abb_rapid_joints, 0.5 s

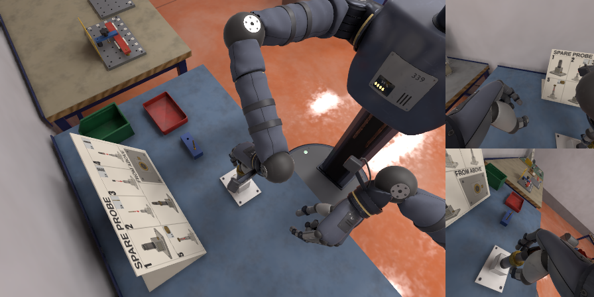R joints 102 16 -118 89 96 -102 169, 509 -148 961, 0 0 -100, -19 -98 0, 37, tips 15 21 124, 23 73 125, 6 73 126, -9 40 66, -22 39 60. L joints 66 43 -67 126 -146 80 -67, 533 66 1054, 25 -56 -79, -92 -40 0, 15, tips 15 -26 125, 15 -67 125, 6 -44 75, -10 -40 66, -21 -39 60. Torso joints 718. Base. Camera 768 80 1723, -30 -37 -88, -76 65 -1
T_ROB_R: MoveAbsJ [102.5,15.9,-118.3,89.4,96.2,-102.2,169.4], vmax, fine, tool0;
T_ROB_R: g_MoveTo 37.2;
T_ROB_R: Set_thumb [15.2,20.8,124.2];
T_ROB_R: Set_index [23.5,72.8,125.3];
T_ROB_R: Set_middle [6.3,73.2,125.6];
T_ROB_R: Set_ring [-9.5,40.3,65.9];
T_ROB_R: Set_little [-21.6,39.2,59.7];
T_ROB_L: MoveAbsJ [65.7,42.6,-66.6,126.3,-145.7,80.1,-66.8], vmax, fine, tool0;
T_ROB_L: g_MoveTo 14.6;
T_ROB_L: Set_thumb [14.6,-25.6,124.8];
T_ROB_L: Set_index [15.3,-66.8,125.1];
T_ROB_L: Set_middle [6.1,-43.7,74.7];
T_ROB_L: Set_ring [-9.7,-40.1,66.2];
T_ROB_L: Set_little [-21.4,-38.8,59.6];
Set_torso [717.5];
Set_base [0.0,0.0,0.0];

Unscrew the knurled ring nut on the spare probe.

T_ROB_R: MoveAbsJ [102.5,15.9,-118.4,89.4,96.2,-102.1,169.2], vmax, fine, tool0;
T_ROB_R: g_MoveTo 28.6;
T_ROB_R: Set_thumb [15.5,24.9,124.0];
T_ROB_R: Set_index [23.5,67.2,124.8];
T_ROB_R: Set_middle [6.3,66.3,124.5];
T_ROB_R: Set_ring [-10.5,40.3,65.9];
T_ROB_R: Set_little [-20.6,39.2,59.7];
T_ROB_L: g_MoveTo 14.1;
T_ROB_L: Set_thumb [14.9,-26.6,124.3];
T_ROB_L: Set_index [14.8,-66.9,125.4];
T_ROB_L: Set_middle [6.5,-43.5,74.5];
T_ROB_L: Set_ring [-10.2,-40.2,66.2];
T_ROB_L: Set_little [-21.1,-38.8,59.7];
Set_base [0.1,0.0,0.0];
